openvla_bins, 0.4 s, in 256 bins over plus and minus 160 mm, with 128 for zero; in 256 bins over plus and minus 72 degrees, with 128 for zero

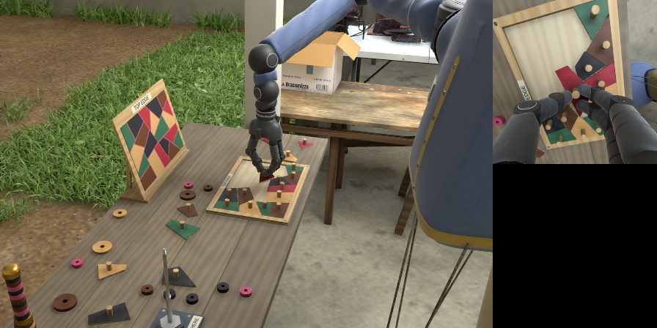R 58 12 1826, -1 88 48, 84 26 -48, 7, tips 0 -16 176, 15 15 179, -15 14 178. Base. Camera 966, 0 -88 -48

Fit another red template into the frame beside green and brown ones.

158 103 183 128 138 133 6 128 128 128 128 128 128 128 128 128 128 128 128
